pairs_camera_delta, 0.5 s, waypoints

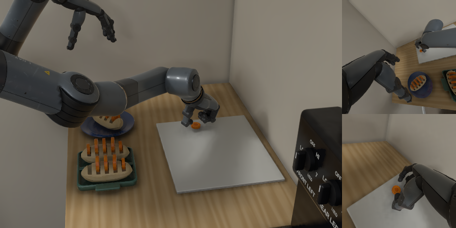R 77 24 1385, -17 75 65, 82 -26 51, 21, tips 17 20 107, 26 72 109, 6 44 75, -13 40 67. L -213 -196 1246, 0 87 50, -83 28 -48, 96, tips 17 13 122, 29 -106 123, 6 -107 125, -18 -107 121. Base. Camera 1637, 0 -87 -50

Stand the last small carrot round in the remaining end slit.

R: position x=-2 y=+16 z=+9 rotation rx=+0.4 ry=+0.2 rz=-0.3 grip=-1 thumb thumb_x=+0 thumb_y=+1 thumb_z=+0 index index_x=+0 index_y=-1 index_z=+0 middle middle_x=+0 middle_y=+0 middle_z=+0 ring ring_x=+0 ring_y=+0 ring_z=+0 | L: position x=+0 y=+0 z=-1 | base forward=+0 left=+0 turn_left=+0.0
